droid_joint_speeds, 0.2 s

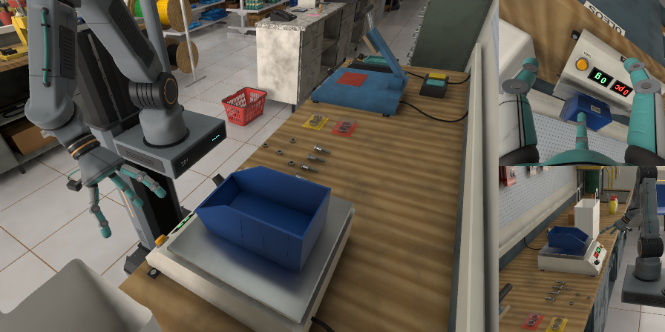R joints 72 20 130 -100 -45 -29, 325 -343 152, 62 0 -79, 0 100 0, 137, tips 0 -78 148, 66 38 149, -65 37 149. Torso joints 542. Camera 799 -582 603, -44 66 -61, 85 52 -5

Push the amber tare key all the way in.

[0.06, -0.18, -0.04, -0.20, -0.15, 0.30, 0.00, 0.000, 0.000, 0.000, 0.000, 0.000, 0.000, 0.000, 0.000, 0.000, 0.000]
